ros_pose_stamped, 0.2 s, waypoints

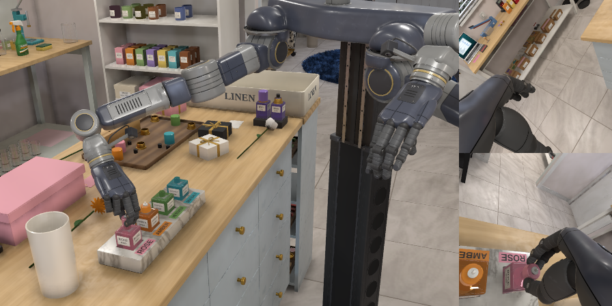R 629 -118 112, 0 2 -100, 1 100 2, 17, tips 15 30 124, 24 62 125, 6 62 125, -10 42 56, -22 42 51. L 356 401 349, 0 0 -100, -100 0 0, 96, tips 15 12 123, 21 -106 124, 4 -106 125, -13 -107 122, -28 -104 102. Base. Camera 1103 858 737, -58 -71 -40, -77 64 -3
right_pose: {position: {x: 0.6293, y: -0.1180, z: 0.1117}, orientation: {x: -0.007, y: -1.000, z: -0.011, w: 0.002}}
right_gripper: {position: 0.0172}
right_thumb: {thumb_x: 0.0149, thumb_y: 0.0298, thumb_z: 0.1243}
right_index: {index_x: 0.0237, index_y: 0.0620, index_z: 0.1254}
right_middle: {middle_x: 0.0064, middle_y: 0.0619, middle_z: 0.1251}
right_ring: {ring_x: -0.0101, ring_y: 0.0421, ring_z: 0.0562}
right_little: {little_x: -0.0220, little_y: 0.0418, little_z: 0.0508}
left_pose: {position: {x: 0.3561, y: 0.4010, z: 0.3493}, orientation: {x: 0.707, y: -0.707, z: 0.000, w: 0.002}}
left_gripper: {position: 0.0960}
left_thumb: {thumb_x: 0.0151, thumb_y: 0.0120, thumb_z: 0.1231}
left_index: {index_x: 0.0211, index_y: -0.1057, index_z: 0.1242}
left_middle: {middle_x: 0.0040, middle_y: -0.1062, middle_z: 0.1253}
left_ring: {ring_x: -0.0125, ring_y: -0.1069, ring_z: 0.1215}
left_little: {little_x: -0.0281, little_y: -0.1044, little_z: 0.1022}
base: {forward: 0.0000, left: 0.0000, turn_left: 0.000}

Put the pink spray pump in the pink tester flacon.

right_pose: {position: {x: 0.6288, y: -0.1179, z: 0.1090}, orientation: {x: -0.007, y: -1.000, z: -0.011, w: 0.002}}
right_gripper: {position: 0.0025}
right_thumb: {thumb_x: 0.0167, thumb_y: 0.0478, thumb_z: 0.1188}
right_index: {index_x: 0.0228, index_y: 0.0531, index_z: 0.1227}
right_middle: {middle_x: 0.0057, middle_y: 0.0534, middle_z: 0.1214}
right_ring: {ring_x: -0.0106, ring_y: 0.0416, ring_z: 0.0568}
right_little: {little_x: -0.0216, little_y: 0.0418, little_z: 0.0507}
left_pose: {position: {x: 0.3561, y: 0.4010, z: 0.3493}, orientation: {x: 0.707, y: -0.708, z: 0.000, w: 0.001}}
